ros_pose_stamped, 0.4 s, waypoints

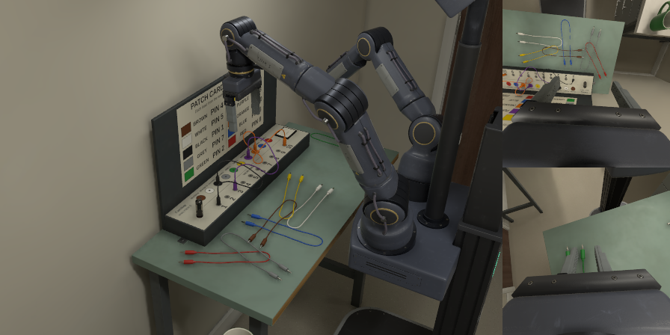R 358 -388 86, -65 17 -74, 26 97 0, 32. L 434 281 434, -7 -1 -100, 1 100 -1, 100. Base. Camera -248 1397 1110, 43 -73 -53, -86 -51 0
right_pose: {position: {x: 0.3575, y: -0.3879, z: 0.0857}, orientation: {x: -0.120, y: -0.924, z: -0.046, w: 0.359}}
right_gripper: {position: 0.0317}
left_pose: {position: {x: 0.4341, y: 0.2808, z: 0.4337}, orientation: {x: -0.005, y: -0.999, z: 0.003, w: 0.033}}
left_gripper: {position: 0.1003}
base: {forward: 0.0000, left: 0.0000, turn_left: 0.000}

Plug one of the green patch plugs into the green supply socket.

right_pose: {position: {x: 0.3476, y: -0.4002, z: 0.0499}, orientation: {x: -0.125, y: -0.898, z: -0.057, w: 0.419}}
left_pose: {position: {x: 0.4343, y: 0.2806, z: 0.4337}, orientation: {x: -0.005, y: -0.999, z: 0.003, w: 0.033}}
base: {forward: 0.0001, left: 0.0000, turn_left: 0.000}
